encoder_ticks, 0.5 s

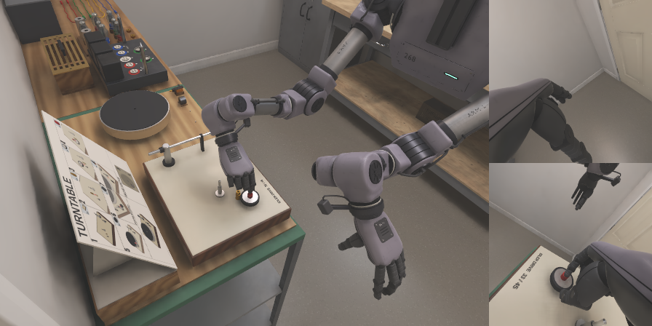R joints 40 3 72 49 -99 -65, 604 -154 975, -1 17 -99, 22 96 16, 13, tips 15 26 124, 22 64 126, 5 43 75, -11 40 66, -27 38 59. L joints 41 -19 71 -54 -106 75, 593 222 1058, 1 0 -100, -15 -99 0, 96, tips 15 12 123, 26 -105 124, 5 -106 125, -16 -106 122, -40 -102 103. Torso joints 608. Base. Camera 1001 295 1697, -45 -52 -72, -78 63 4
2503,2082,2862,2605,924,1313,13,15,26,124,22,64,126,5,43,75,-11,40,66,-27,38,59,2514,1834,2855,1432,836,2900,96,15,12,123,26,-105,124,5,-106,125,-16,-106,122,-40,-102,103,608,0,0,2048

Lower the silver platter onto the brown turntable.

2504,2077,2878,2593,912,1324,15,15,26,124,22,67,126,5,43,74,-12,40,66,-27,38,59,2514,1834,2855,1433,837,2900,96,15,12,123,26,-105,124,5,-106,125,-16,-106,122,-40,-102,103,608,0,0,2048
